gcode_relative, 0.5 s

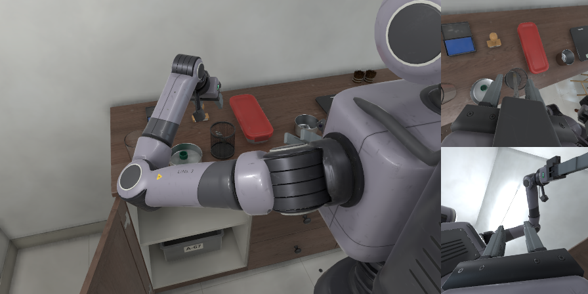R 314 99 1016, -5 79 61, 61 51 -61, 40. L 527 274 1008, 46 -34 -82, -44 -89 13, 50. Camera -243 441 1556, 71 -18 -68, -25 -97 0

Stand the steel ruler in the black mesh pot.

T2 G91 G1 X1.8 Y27.9 Z42.2
